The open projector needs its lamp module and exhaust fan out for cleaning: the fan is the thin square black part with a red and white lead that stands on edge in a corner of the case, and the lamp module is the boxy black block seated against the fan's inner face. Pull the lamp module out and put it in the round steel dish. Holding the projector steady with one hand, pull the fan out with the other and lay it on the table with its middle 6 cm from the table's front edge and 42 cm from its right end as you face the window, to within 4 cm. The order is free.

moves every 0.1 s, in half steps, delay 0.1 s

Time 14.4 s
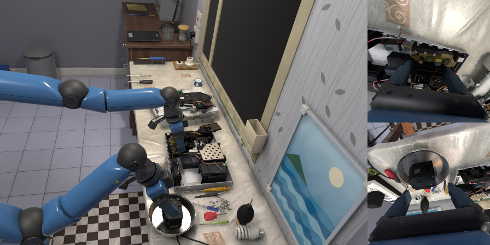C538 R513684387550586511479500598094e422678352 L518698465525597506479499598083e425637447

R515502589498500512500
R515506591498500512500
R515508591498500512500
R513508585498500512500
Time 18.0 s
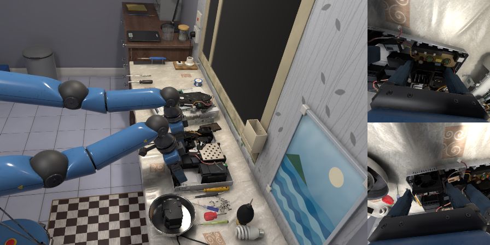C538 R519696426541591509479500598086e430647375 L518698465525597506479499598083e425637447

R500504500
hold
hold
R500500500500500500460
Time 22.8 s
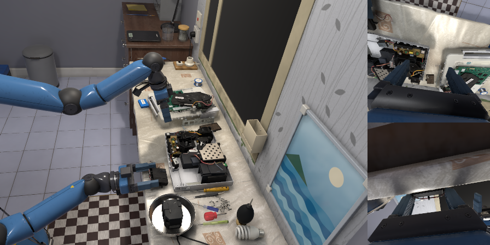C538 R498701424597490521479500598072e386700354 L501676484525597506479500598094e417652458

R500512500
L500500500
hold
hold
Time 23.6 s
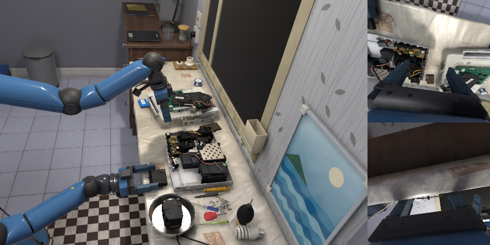C538 R498703424597490521479500598085e386700354 L501676484525597506479500598094e417652458

R500498500
hold
R492496498
R480490495
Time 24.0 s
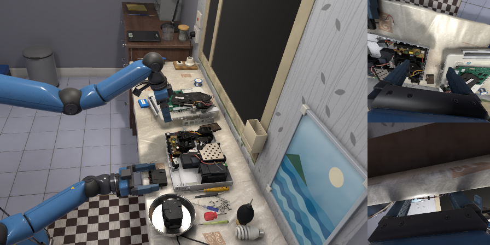C538 R498703424597490521479500598088e386700354 L501676484525597506479500598094e417652458

R464482493
R452470490
R446460488
R446450488
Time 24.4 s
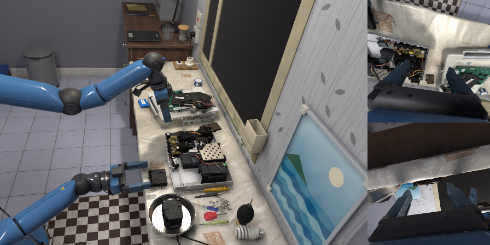C538 R490698422597491521479500598088e381703350 L501676484525597506479500598094e417652458

R454450490
R466462493
R480476497
R492488498
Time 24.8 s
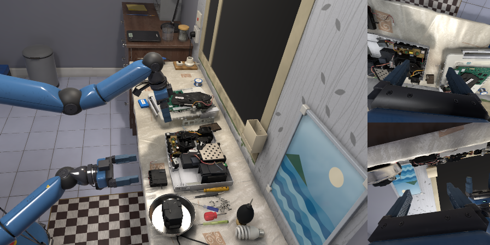C538 R480689420597491521479500598088e375705345 L501676484525597506479500598094e417652458

hold
R500500500
hold
hold
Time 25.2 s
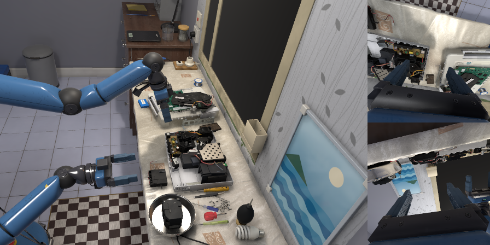C538 R480688420597490521479500598088e375706345 L501676484525597506479500598094e417652458

hold
hold
hold
hold
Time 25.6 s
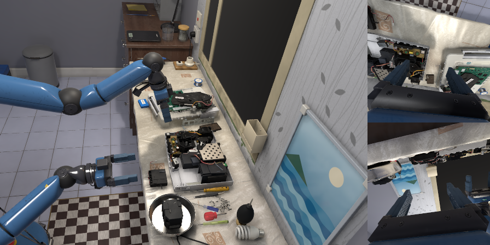C538 R480688420597490521479500598088e375706345 L501676484525597506479500598094e417652458

hold
hold
hold
hold
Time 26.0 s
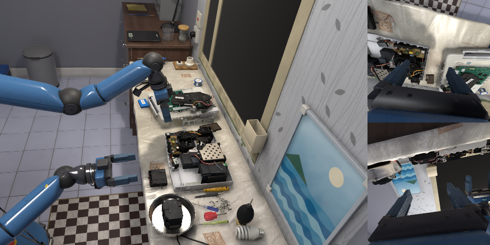C538 R480688420597490521479500598088e375706345 L501676484525597506479500598094e417652458

done
